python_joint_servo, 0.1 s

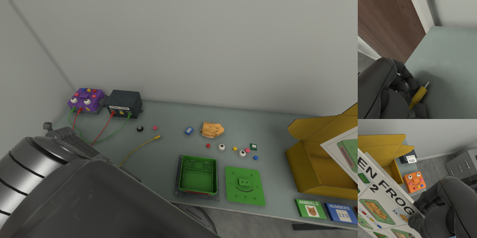R joints 161 67 -114 98 -79 115 -125, 318 -406 571, -19 11 -97, 84 -49 -23, 0, tips 16 41 124, 21 53 125, 3 51 124, -12 49 123, -27 51 108. L joints 11 4 87 99 -44 -83 79, -10 642 -1, 5 20 -98, 97 -24 0, 15, tips 17 -26 106, 18 -68 108, 6 -44 74, -10 -41 66, -21 -40 59. Torso joints 378. Base. Head 30 52. Camera 55 37 663, 53 31 -79, 50 -87 0
right.servo_j([2.809, 1.172, -1.986, 1.712, -1.387, 2.016, -2.188])
right.gripper.move(0.000)
right.move_thumb(0.016, 0.041, 0.124)
right.move_index(0.021, 0.053, 0.125)
right.move_middle(0.003, 0.051, 0.124)
right.move_ring(-0.012, 0.049, 0.123)
right.move_little(-0.027, 0.051, 0.108)
left.servo_j([0.185, 0.067, 1.515, 1.719, -0.771, -1.453, 1.383])
left.gripper.move(0.015)
left.move_thumb(0.017, -0.026, 0.106)
left.move_index(0.018, -0.068, 0.108)
left.move_middle(0.006, -0.044, 0.074)
left.move_ring(-0.010, -0.041, 0.066)
left.move_little(-0.021, -0.040, 0.059)
torso.move(0.378)
base.move(0.000, 0.000, 0.000)
head.move(0.524, 0.907)

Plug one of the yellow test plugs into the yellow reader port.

right.servo_j([2.809, 1.170, -1.986, 1.710, -1.387, 2.017, -2.189])
right.move_thumb(0.017, 0.072, 0.108)
right.move_index(0.019, 0.030, 0.113)
right.move_middle(0.004, 0.044, 0.120)
right.move_ring(-0.012, 0.047, 0.122)
right.move_little(-0.028, 0.051, 0.108)
left.servo_j([0.182, 0.064, 1.515, 1.703, -0.770, -1.438, 1.392])
left.move_thumb(0.018, -0.026, 0.106)
left.move_index(0.018, -0.067, 0.108)
head.move(0.525, 0.907)
